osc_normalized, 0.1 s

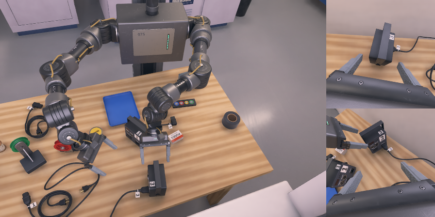R 715 -258 177, 25 59 -77, 92 -39 0, 110. L 718 -62 127, 65 -2 -76, -3 -100 0, 99. Base. Camera 1134 -155 1090, -58 14 -81, 15 99 6

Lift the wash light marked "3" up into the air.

[0.000, 0.000, 0.000, 0.000, 0.000, 0.000, -1.00, 0.048, 0.000, -0.058, 0.000, 0.000, 0.000, -0.73, 0.000, 0.000, 0.000]
